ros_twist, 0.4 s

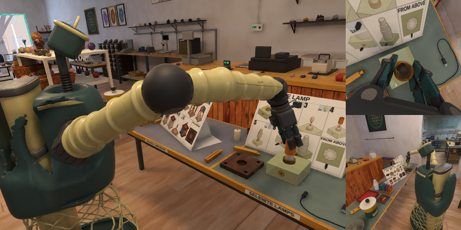R 881 -404 149, 36 -9 -93, -22 -97 1, 39. Base. Camera 253 -1075 593, 22 91 -35, 96 -26 -7

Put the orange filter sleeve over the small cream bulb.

twist: {linear: {x: 0.002, y: 0.001, z: -0.022}, angular: {x: 0.00, y: 0.00, z: 0.00}}
gripper: {position: 0.031}
cmd_vel: {linear: {x: 0.000, y: 0.000}, angular: {z: 0.000}}
